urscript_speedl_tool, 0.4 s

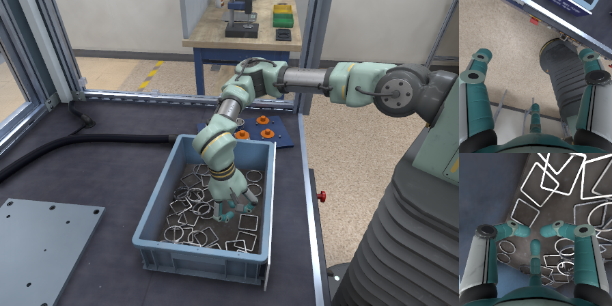R 13 645 509, 20 98 0, -96 20 18, 20, tips 0 -18 133, 15 9 132, -16 9 133. L 302 326 21, 0 100 0, -74 0 68, 142, tips 0 82 147, 71 -41 147, -71 -41 147. Base. Camera 703, 0 65 76, 100 0 0

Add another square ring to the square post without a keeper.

speedl(in_tool([0.000, 0.000, 0.078, 0.00, 0.00, 0.00]), a=5) # right
rq_move(220) # right
set_thumb([0.000, 0.000, 0.000]) # right
set_index([0.000, 0.000, 0.000]) # right
set_middle([0.000, 0.000, 0.000]) # right
speedl(in_tool([0.000, 0.000, 0.000, 0.00, 0.00, 0.00]), a=5) # left
rq_move(0) # left
set_thumb([0.000, 0.000, 0.000]) # left
set_index([0.000, 0.000, 0.000]) # left
set_middle([0.000, 0.000, 0.000]) # left
set_base([0.000, 0.000, 0.000])
